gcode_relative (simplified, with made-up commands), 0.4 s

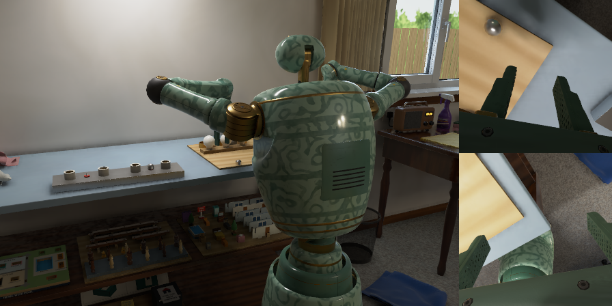R 460 -369 171, 0 1 -100, -33 -94 -1, 110. L 448 158 111, 0 1 -100, -31 95 1, 43. Base. Camera -986 778 522, 87 -40 -28, -41 -91 1

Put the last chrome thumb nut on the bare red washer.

T1 G91 G1 X0.0 Y0.0 Z0.0 A0.0 B0.0 C0.0 S110.0
T2 G91 G1 X-1.9 Y-58.5 Z-44.5
